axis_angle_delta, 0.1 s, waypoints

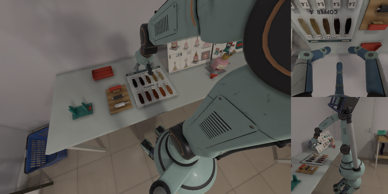R 392 -121 200, 45 -14 -88, 71 65 27, 52, tips 0 -34 146, 29 17 146, -29 17 147. Base. Camera 27 165 598, 39 -34 -86, -66 -75 0

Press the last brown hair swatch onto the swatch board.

done
